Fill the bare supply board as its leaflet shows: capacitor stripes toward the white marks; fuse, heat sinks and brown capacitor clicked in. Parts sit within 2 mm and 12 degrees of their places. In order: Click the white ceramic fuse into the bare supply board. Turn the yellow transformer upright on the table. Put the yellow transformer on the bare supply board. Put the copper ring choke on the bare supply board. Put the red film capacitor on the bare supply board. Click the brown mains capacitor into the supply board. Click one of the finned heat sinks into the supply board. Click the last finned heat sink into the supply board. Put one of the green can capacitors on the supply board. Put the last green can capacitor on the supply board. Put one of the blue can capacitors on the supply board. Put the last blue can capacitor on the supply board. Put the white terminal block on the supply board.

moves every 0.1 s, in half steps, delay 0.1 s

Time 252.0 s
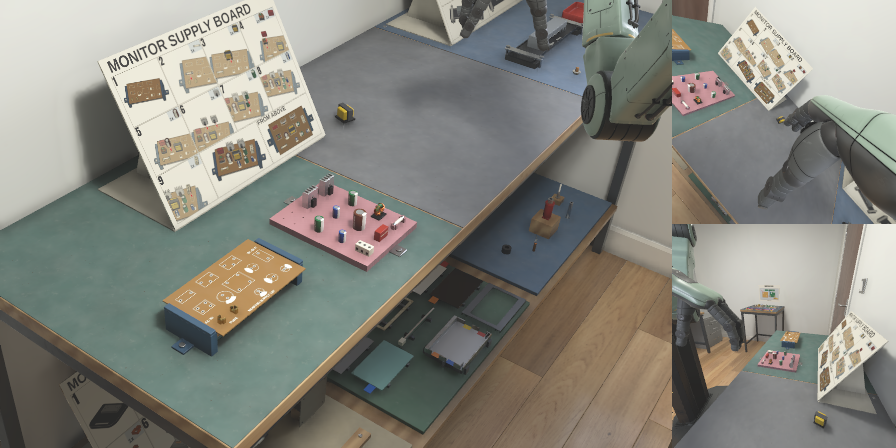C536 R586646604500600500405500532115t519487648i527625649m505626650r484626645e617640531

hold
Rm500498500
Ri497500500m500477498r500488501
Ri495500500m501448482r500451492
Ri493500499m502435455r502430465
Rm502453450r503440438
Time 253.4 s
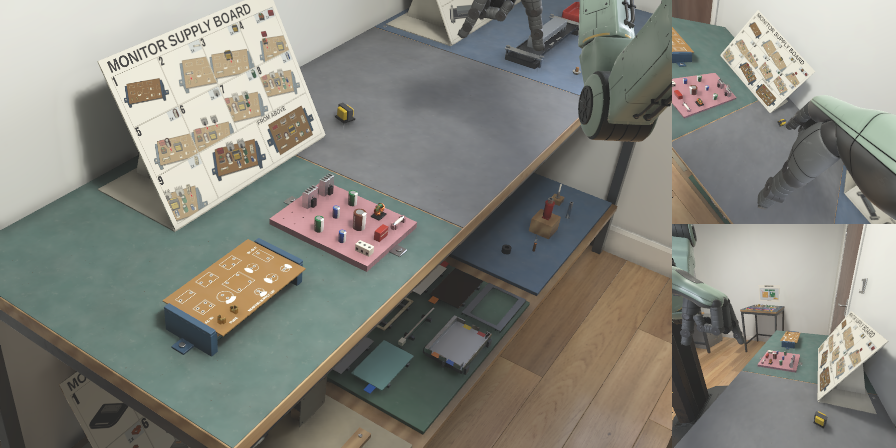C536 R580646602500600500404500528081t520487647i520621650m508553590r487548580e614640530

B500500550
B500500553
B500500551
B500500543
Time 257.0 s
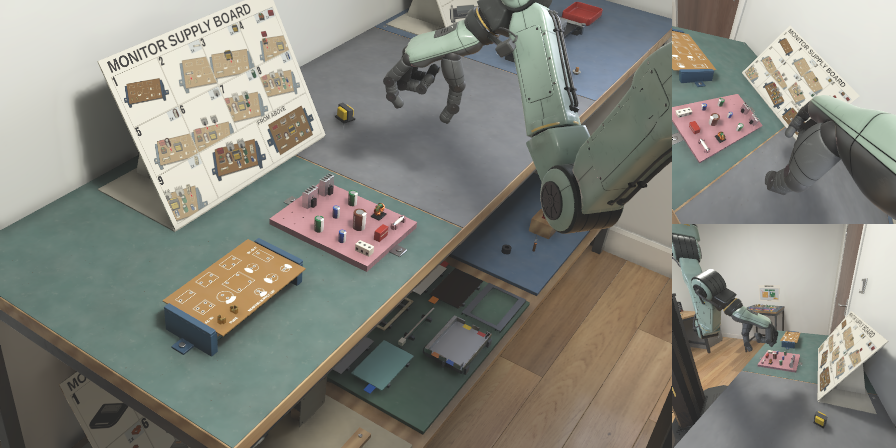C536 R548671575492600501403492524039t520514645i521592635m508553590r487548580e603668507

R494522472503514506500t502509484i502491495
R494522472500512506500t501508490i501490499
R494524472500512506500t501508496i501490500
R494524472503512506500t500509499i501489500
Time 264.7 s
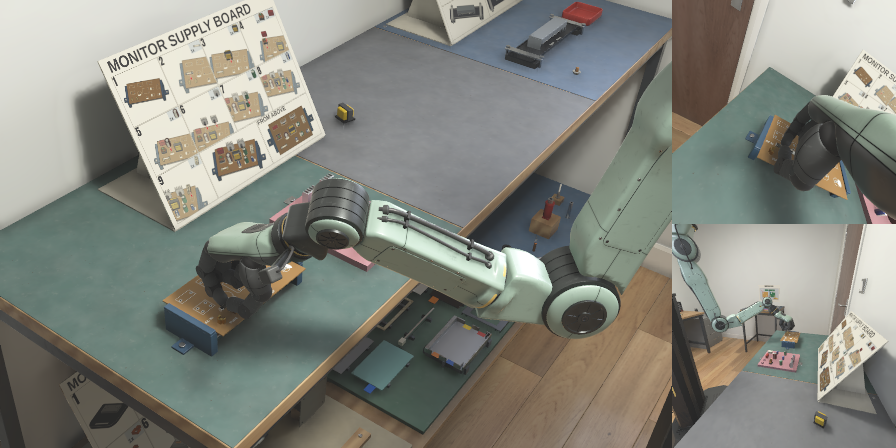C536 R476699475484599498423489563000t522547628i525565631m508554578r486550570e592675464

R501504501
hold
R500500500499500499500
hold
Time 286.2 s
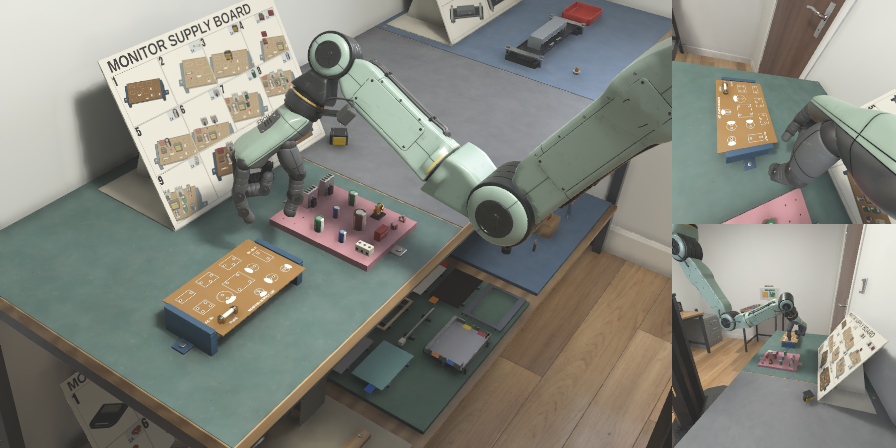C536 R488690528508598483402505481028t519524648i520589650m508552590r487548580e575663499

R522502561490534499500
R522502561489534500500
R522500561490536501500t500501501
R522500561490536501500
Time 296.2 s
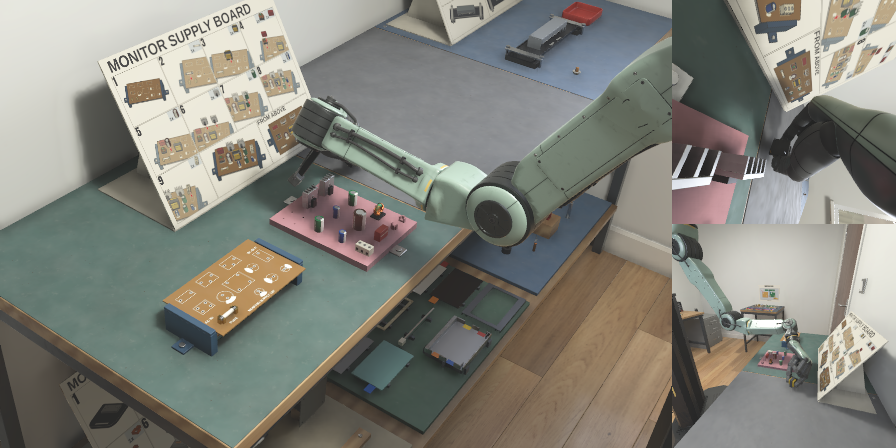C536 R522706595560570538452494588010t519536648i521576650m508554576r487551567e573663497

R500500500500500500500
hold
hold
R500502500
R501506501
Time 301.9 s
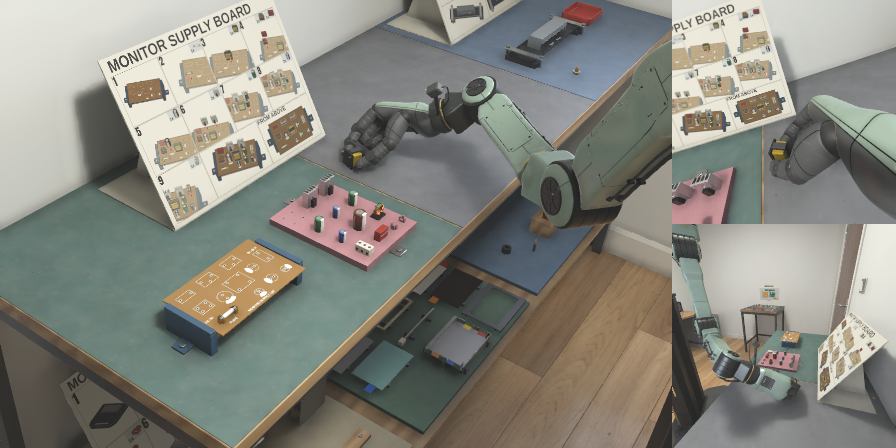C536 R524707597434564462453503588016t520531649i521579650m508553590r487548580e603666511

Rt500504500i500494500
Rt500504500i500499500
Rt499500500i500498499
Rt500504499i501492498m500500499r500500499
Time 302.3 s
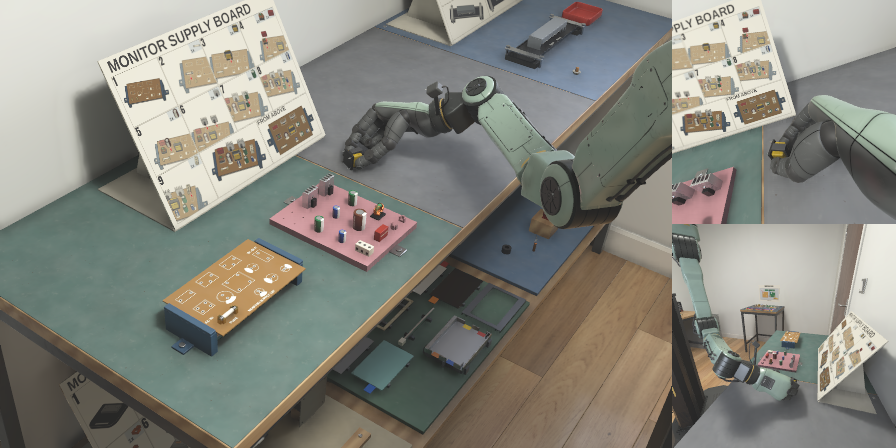C536 R524707597434564462453503588012t520533649i521576651m508553590r487548580e603666511

Rt501510497i502486496m500499496r500500497
Rt501515496i502484495r500500496
Rt501515496m500500496
Rt501516496m500500496r500500497
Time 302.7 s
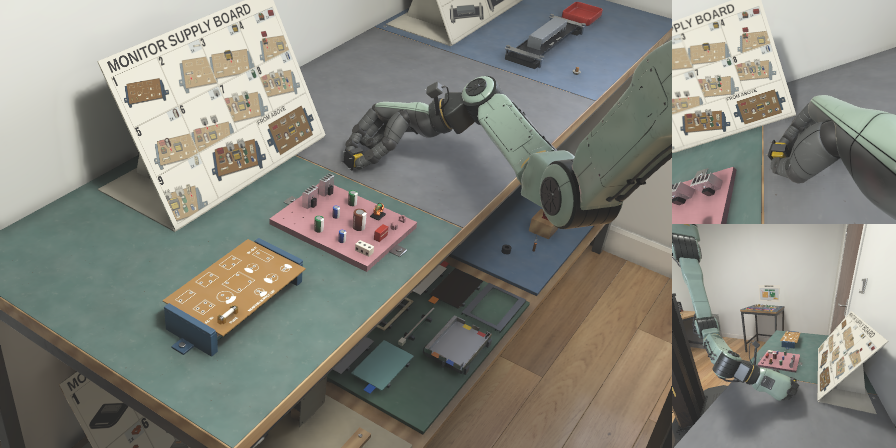C536 R524707597434564462453503588010t520534648i521573650m508552586r487548576e603666511

Rm500500496r500500497
Rm500500496r500500497
R500498500m500500496r500501497
R500492500m500500496r500501497
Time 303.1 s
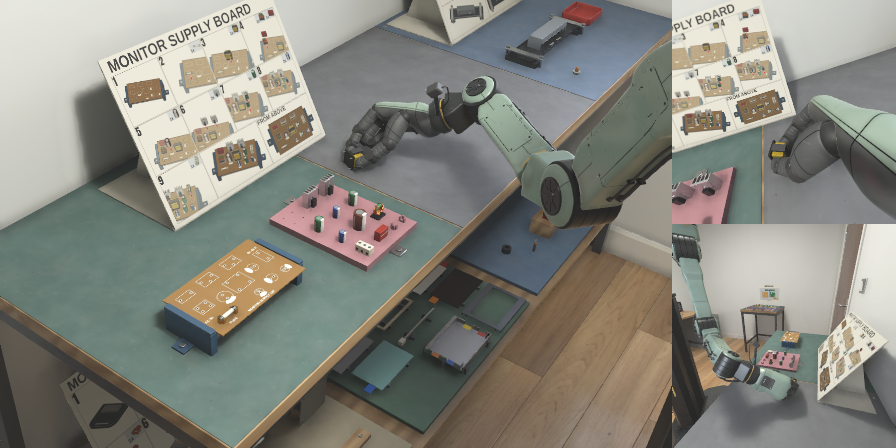C536 R524707597434564462453503588011t519534648i521573650m508553581r487549572e603666511

R499484499
R499468499t502515496m500500497r500501497
R497454494501498499500
R490444482504498493500m500501498r500501498
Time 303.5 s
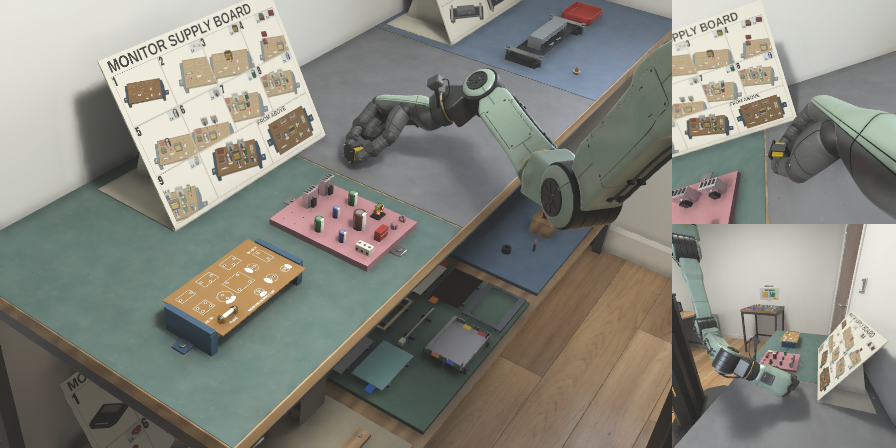C536 R524701596434565462452503588010t519534648i521573650m508553577r487550569e603666510

R483444466507496487500
R473452448511494480500m500501499r500502499
R464464434515492476500
R461478422517492474500
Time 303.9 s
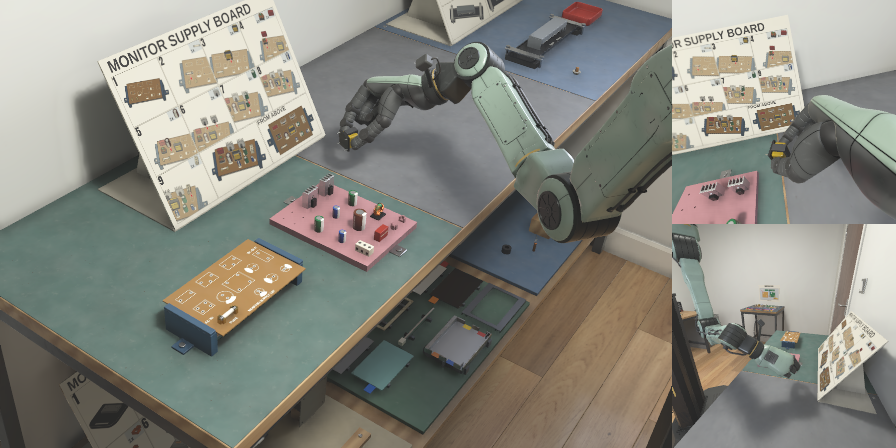C536 R519691586445577466450502586011t520534648i521573650m508554576r487552567e600669503

R459488420518492473500
R457496418518492470500
R459498417520490469500
R459496417520490472500
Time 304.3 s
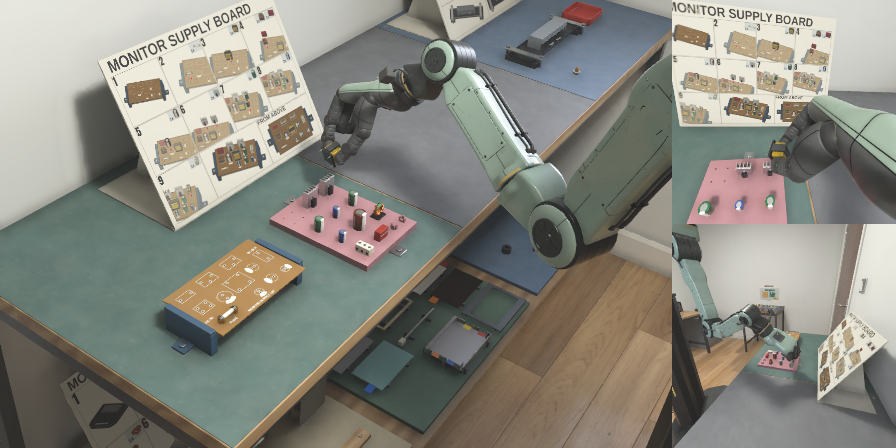C536 R511690568466591477445501584011t520534648i521573650m508554576r487552567e596672493

R457496415521492473500
R456498417521492473500
R457498415521490473500
R459498417522490472500
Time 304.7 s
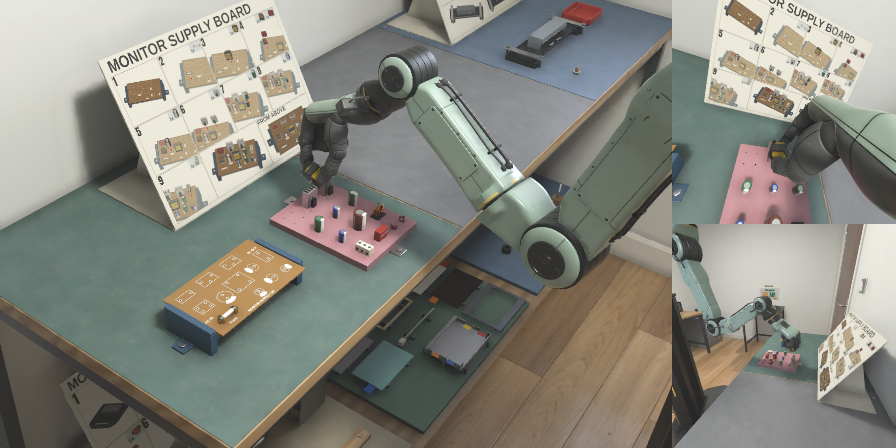C536 R503690550486599491440499580011t520534648i521573650m508554576r487552567e592673485

R459500417522492472500
R457500415522492474500
R457500415522492474500
R457500415524492473500
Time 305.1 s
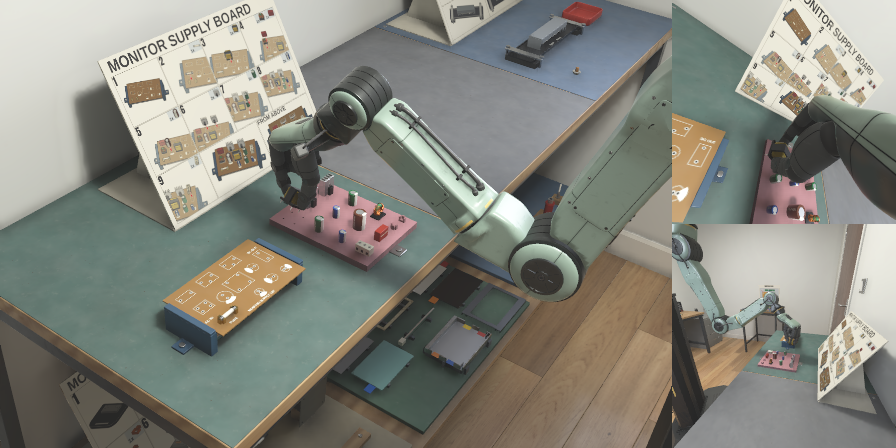C536 R496690535504600507436497577011t520534648i521573650m508554576r487552567e587672480

R457500415524492473500
R460502415522492474500
R460502415524492476500
R459502414524492476500
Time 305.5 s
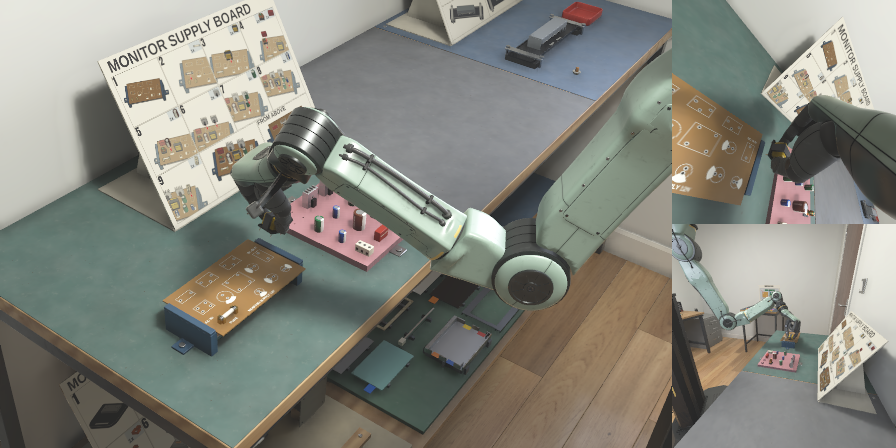C536 R488690517523594526431496572011t520534648i521573650m508554576r487552567e578670472

R460502415524492476500
R463502421524492479500
R466506429523492480500
R473512445517494486500
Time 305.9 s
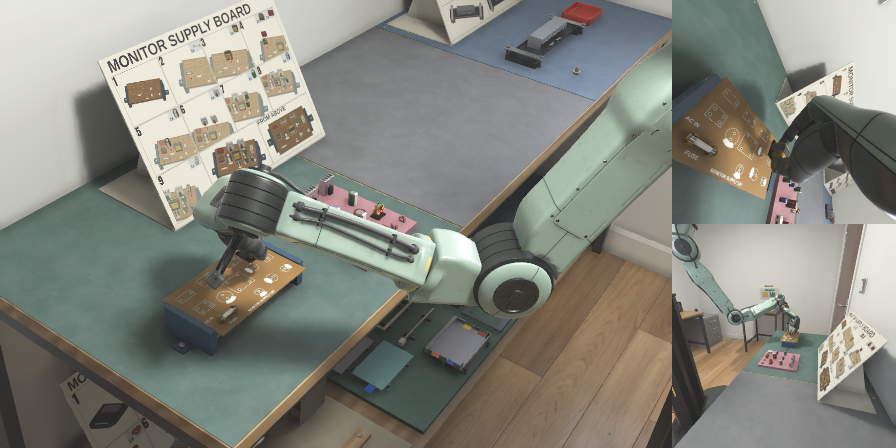C536 R480690500536582545426495567011t520534648i521573650m508554576r487552567e568666463

R484520462510496490500
R491520480504498496500
R496516493501498499500
R500510500
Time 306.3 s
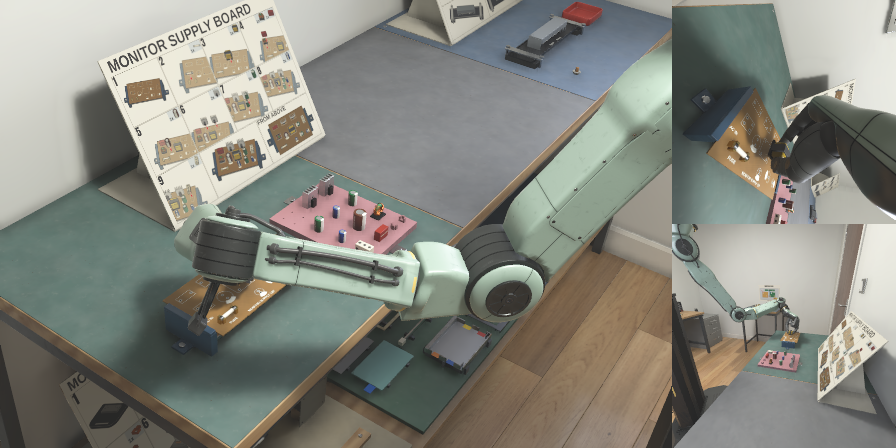C536 R477694493540575553424495565011t520534648i521573650m508554576r487552567e563663457

hold
hold
hold
R499502501497502500500
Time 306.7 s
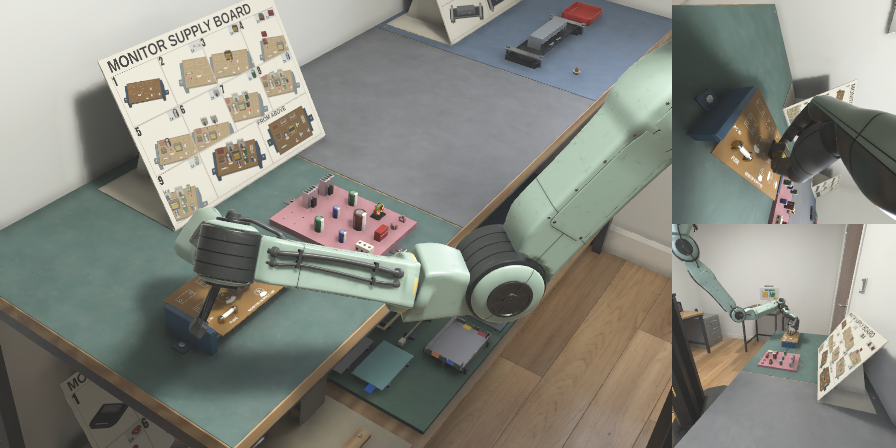C536 R477694493540575552424495565011t520534648i521573650m508554576r487552567e563663458

R497504503494502500500
R499504504496500501500
R501506504
R501506501
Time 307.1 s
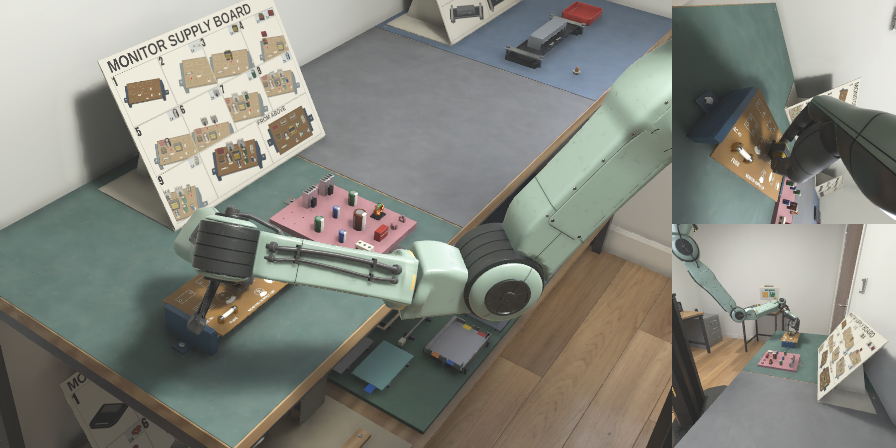C536 R476696493540577550425496566011t520534648i521573650m508554576r487552567e563663458

R500504500
hold
R500504500
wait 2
R500502500
R500498500
R500494497
R500492494
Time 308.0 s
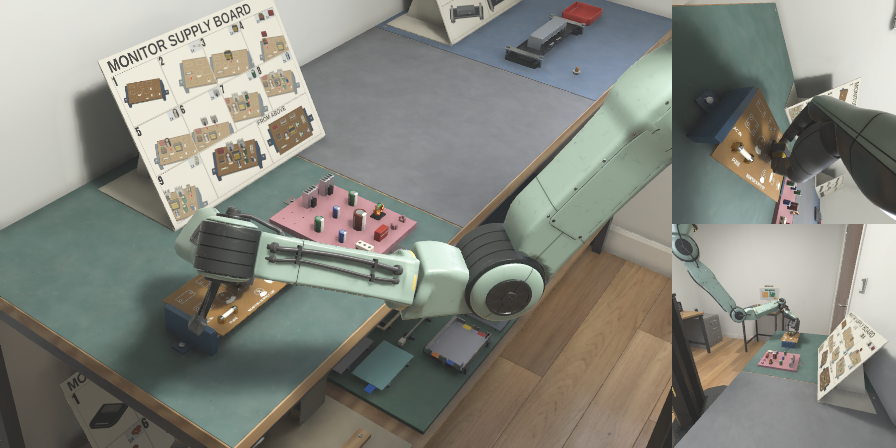C536 R476696493540577550425496566011t520534648i521573650m508554576r487552567e563663458

hold
hold
hold
R500502503
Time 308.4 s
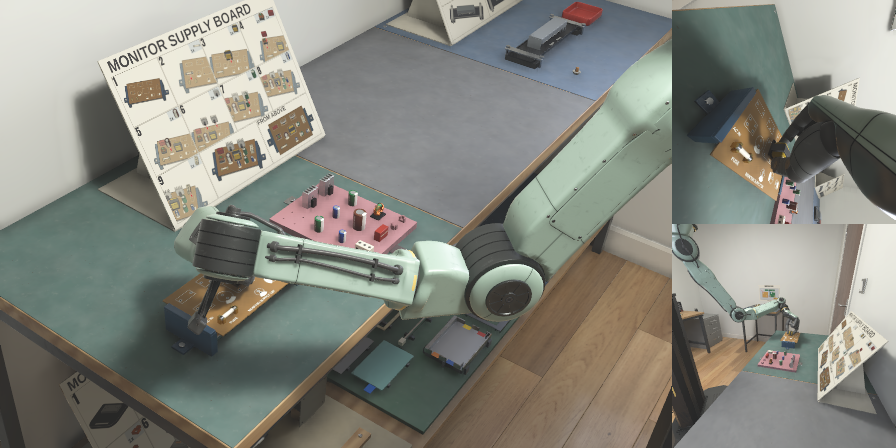C536 R476695493540577550424496565011t520534648i521573650m508554576r487552567e563663458

R501504504
R501504504
R501506504
R500506503
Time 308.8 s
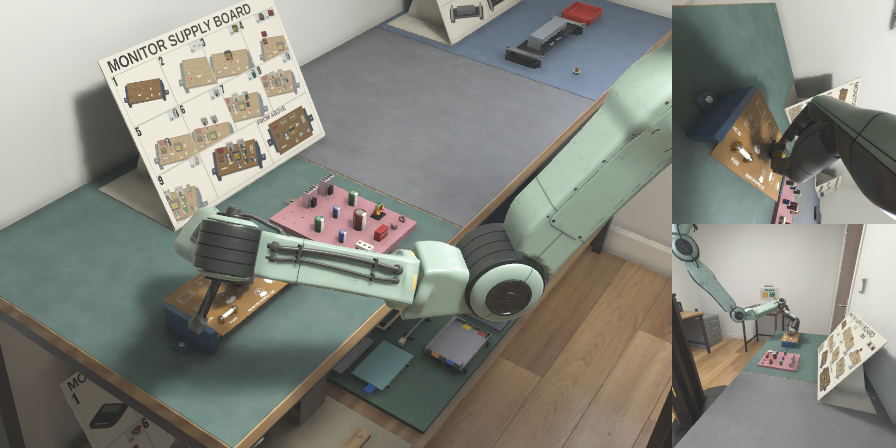C536 R477696494540577550425496566011t520534648i521573650m508554576r487552567e563663458

R500504500
hold
Rt502516496i502486496
hold
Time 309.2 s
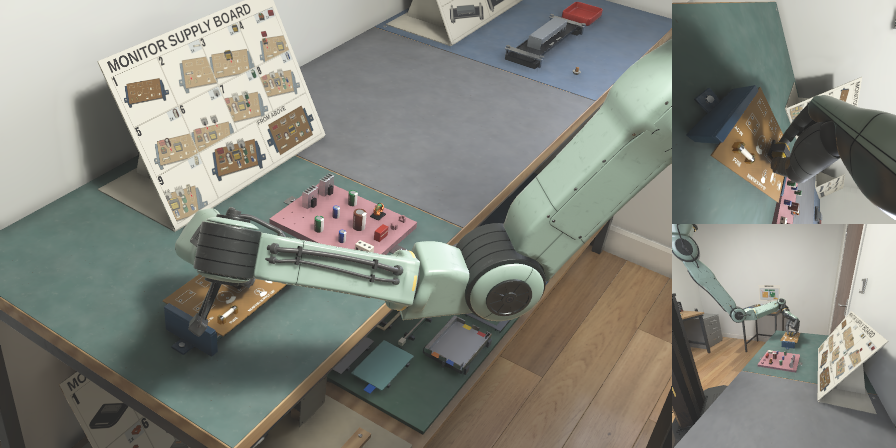C536 R477696494540577550425496565011t520534648i521574650m508554576r487552567e563663458

hold
R499506499
R500510500t502511497i502489497
R500506500t501504499i501496499
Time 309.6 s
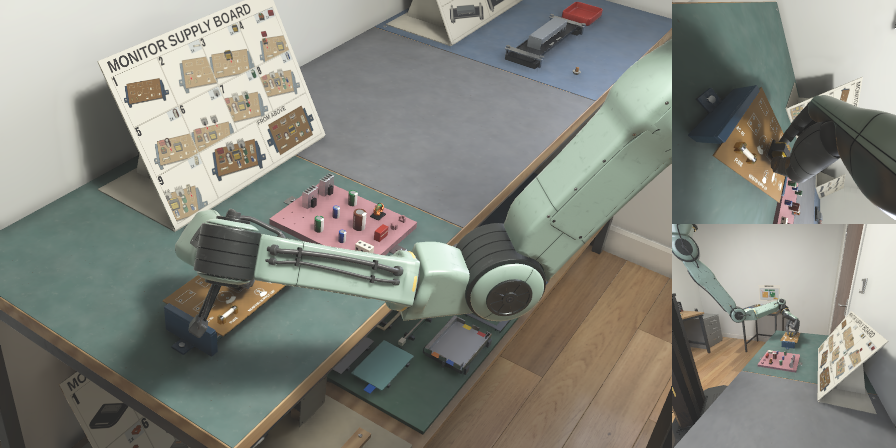C536 R477697494540577550424496565011t520534648i521574650m508554576r487552567e563663458

R500500500t500499500i500501500
hold
Rt500499500i500501500
hold
Rt500497500i499503500
Rt500494500i499507500m500499503r500498503
Rt500495500m500497505r500497507
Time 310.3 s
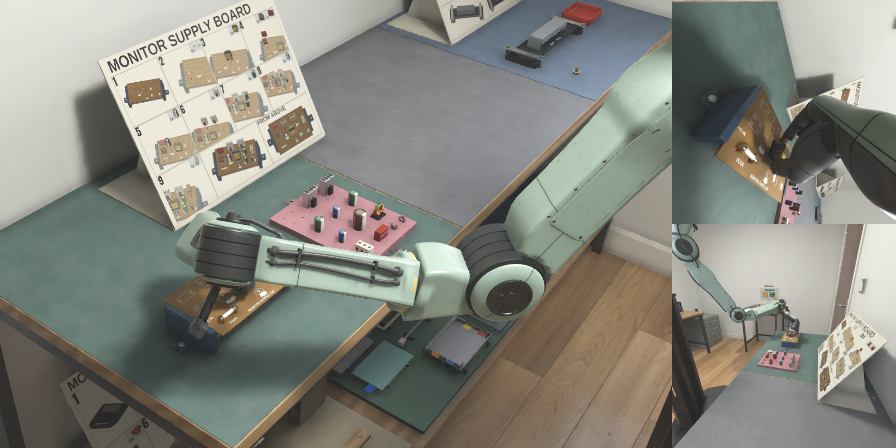C536 R477697494540577550424496565016t520531648i521578650m508554576r487552567e563663458

Rt500498500m500499509r500497508
R500496500t500502500m500500508r500498508
R500488500m500500505
R500476500t500503500i500495499m500500505r500500504
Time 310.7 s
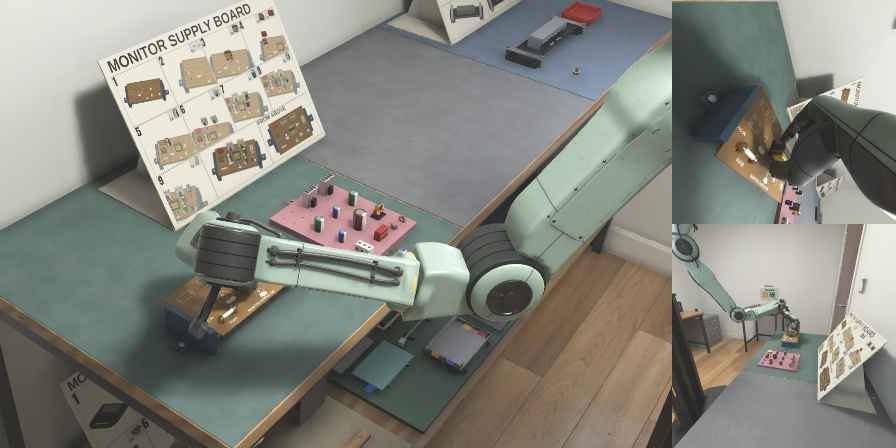C536 R477697494540577550424496565021t520528648i520583651m508552584r487548576e563663458

R500460500t500505500i501493499
R503452503
R509454508499500501500i500496500
R520466520496500504500t500503500i500497500
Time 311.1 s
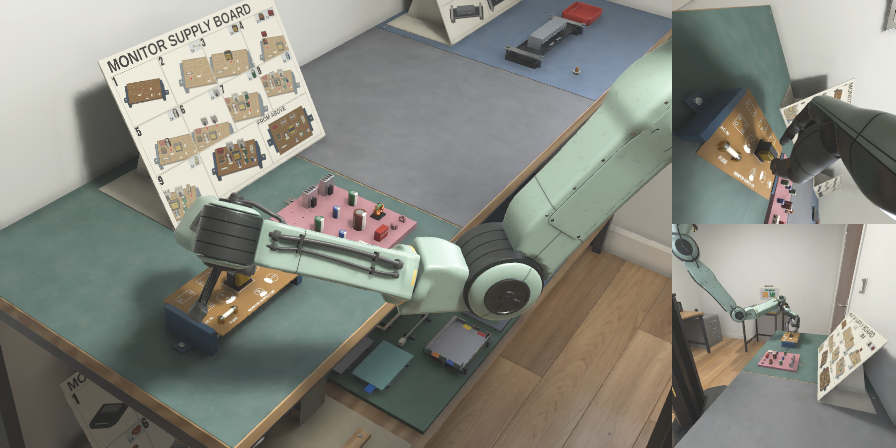C536 R477688494539577550424496565013t520533648i521577650m508552589r487548580e563663459

R538482538490502507500t500503500
R555494555486502511500t499504500
R568496570483500514500t500502499i500498499
R577496579482500516500t500499500i500501500
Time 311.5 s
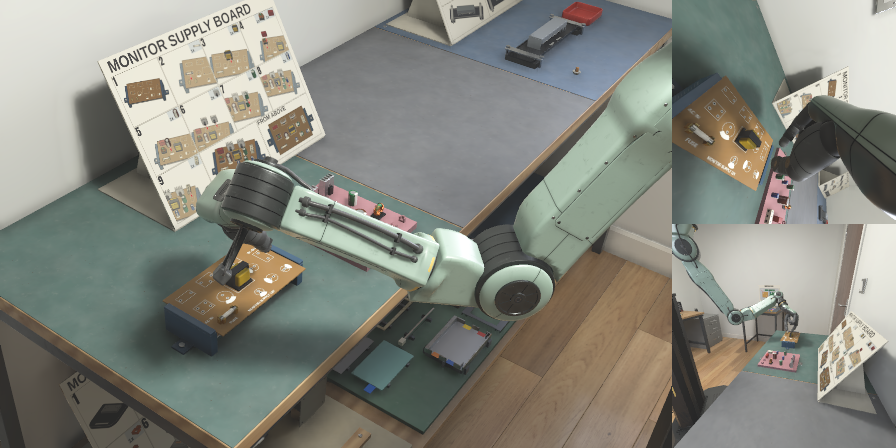C536 R484685501535583544425496566009t520536649i521575650m508552589r487548580e570667463

R578498580480500517500t500501500i500501500
R577498579482500518500t500506499i500495499m500500499r500500498
R578498577483500517500t501512497i502489497m500500496r500500496
R575500575482502516500t501513496i502487496
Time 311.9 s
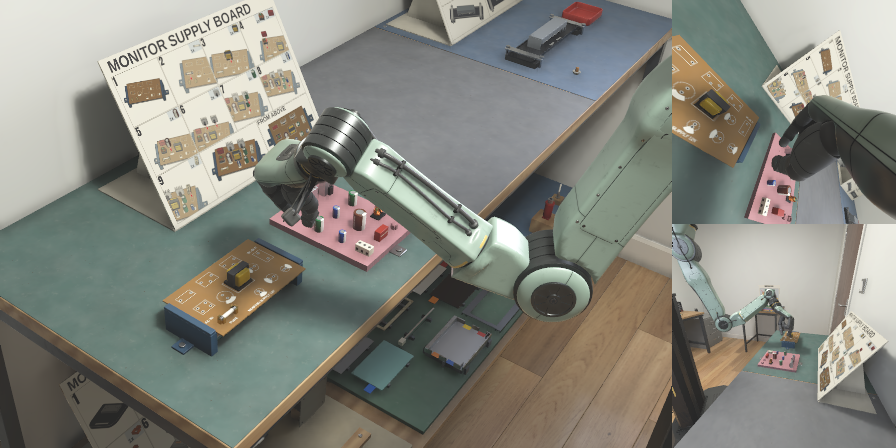C536 R503685520521593530425496566003t520540648i521572649m508552589r487548579e591674471

R570500572482502516500t499496502i499505502m500500502r500500502
R567502569485500516500t500495502i499506502m500500503r500500503
R565510565486500514500t499491503i498509503r500500503
R564518563485500513500m500500501
